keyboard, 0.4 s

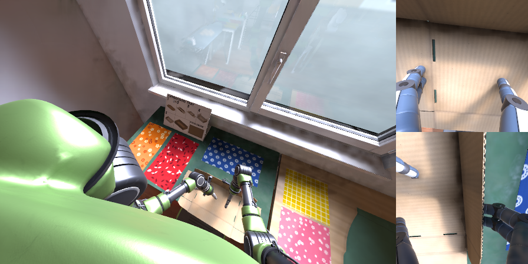R 226 973 177, 0 100 0, 45 -1 89, 119, tips 0 -104 126, 12 32 131, -12 32 131. L 55 994 173, 0 100 1, 89 0 -46, 126, tips 0 76 145, 12 -74 147, -12 -75 146. Base. Camera 1010, 0 82 57, 100 0 0

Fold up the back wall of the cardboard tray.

R> d5 f8 w10 k3 j2 x1 L> x8 thumb 0 -1 -1 middle 0 1 0
